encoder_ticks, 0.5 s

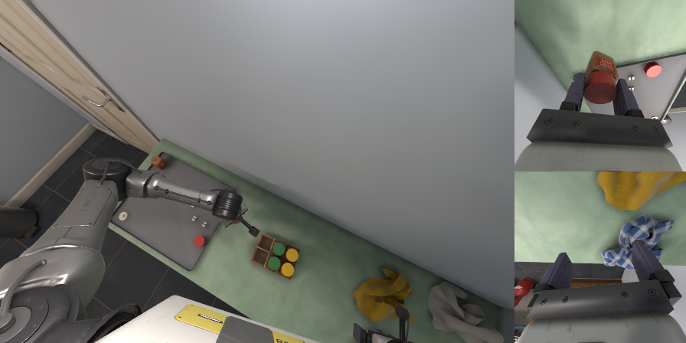R joints -6 91 -82 136 3 -45 88, 50 -399 169, 0 0 -100, 0 -100 0, 94. L joints 47 39 -95 125 44 -85 -37, 290 123 178, 0 0 -100, -81 59 0, 46. Torso joints 581. Base. Head 15 69. Camera 214 15 884, 35 9 -93, 26 -97 0
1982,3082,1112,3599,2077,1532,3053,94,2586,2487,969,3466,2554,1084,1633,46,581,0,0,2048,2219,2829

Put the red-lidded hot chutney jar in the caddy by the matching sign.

1983,3080,1112,3598,2077,1532,3053,94,2473,2263,1046,3461,2493,876,2147,36,581,0,0,2048,2220,2829
